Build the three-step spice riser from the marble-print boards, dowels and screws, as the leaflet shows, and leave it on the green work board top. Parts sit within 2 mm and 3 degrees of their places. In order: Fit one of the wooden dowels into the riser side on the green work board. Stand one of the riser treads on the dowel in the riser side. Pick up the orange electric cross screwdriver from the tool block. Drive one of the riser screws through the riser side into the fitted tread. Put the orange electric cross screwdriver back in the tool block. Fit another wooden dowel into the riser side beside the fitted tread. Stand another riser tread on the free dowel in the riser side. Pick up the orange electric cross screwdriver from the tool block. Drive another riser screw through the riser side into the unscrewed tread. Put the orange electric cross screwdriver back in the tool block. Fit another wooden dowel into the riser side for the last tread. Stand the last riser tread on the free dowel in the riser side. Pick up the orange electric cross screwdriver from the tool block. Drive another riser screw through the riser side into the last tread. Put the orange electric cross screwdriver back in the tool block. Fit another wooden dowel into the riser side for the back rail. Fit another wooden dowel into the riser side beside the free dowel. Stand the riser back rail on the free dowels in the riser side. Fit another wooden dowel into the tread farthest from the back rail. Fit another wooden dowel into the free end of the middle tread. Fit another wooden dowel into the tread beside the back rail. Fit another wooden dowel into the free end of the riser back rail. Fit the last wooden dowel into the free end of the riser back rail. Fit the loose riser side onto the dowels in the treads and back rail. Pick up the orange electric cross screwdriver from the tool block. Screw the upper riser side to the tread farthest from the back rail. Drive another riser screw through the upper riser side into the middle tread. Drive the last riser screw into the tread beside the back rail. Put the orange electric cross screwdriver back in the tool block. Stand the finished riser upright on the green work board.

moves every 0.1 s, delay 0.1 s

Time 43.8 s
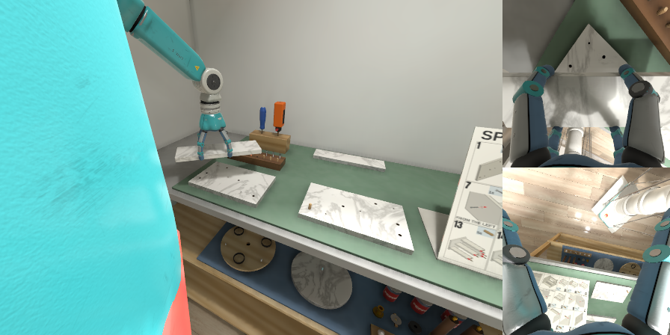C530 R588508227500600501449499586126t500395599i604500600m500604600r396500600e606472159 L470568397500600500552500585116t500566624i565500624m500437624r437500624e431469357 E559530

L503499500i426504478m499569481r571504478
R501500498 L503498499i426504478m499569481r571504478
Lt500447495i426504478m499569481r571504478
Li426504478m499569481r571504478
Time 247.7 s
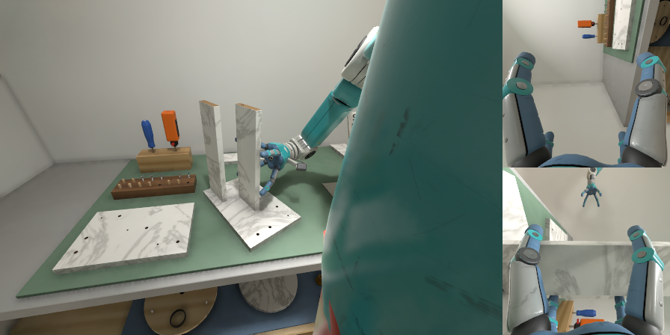C530 R500564359418501442459429557126t500417617i581500618m500582618r419500618e561502353 L396555241485501599568572509126t500586615i586500615m500414615r414500615e410509131 E441530

Rm500501499r498500499
hold
hold
Rr501500500
hold
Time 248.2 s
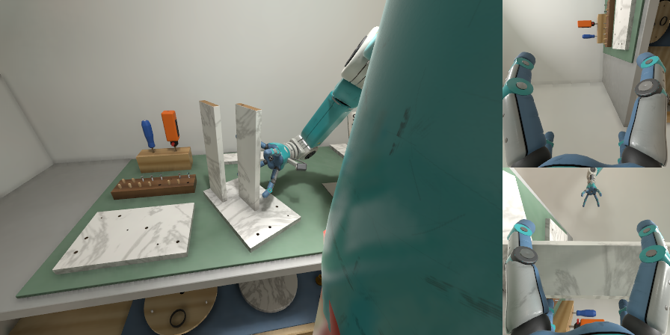C530 R500564359419501442459429557126t500414615i586500615m500586615r414500615e561502353 L396555241485501599568572509126t500586615i586500615m500414615r414500615e409509131 E441530

hold
R501499500
R504498502
R509498506
R517496512
R523494516
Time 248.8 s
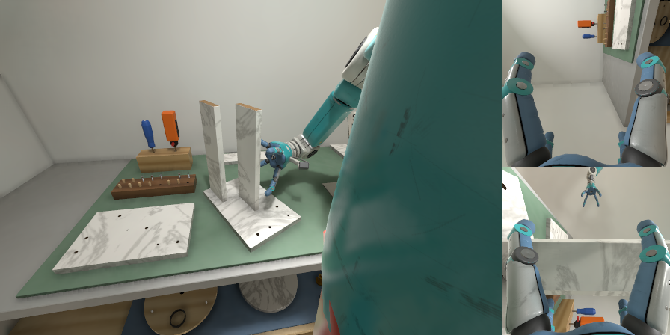C530 R502563361419501442459429557126t500414615i586500615m500586615r414500615e561503353 L396555241485501599568572509126t500586615i586500615m500414615r414500615e410509131 E441530

R524490518
R521485518
R511476517
R500467514
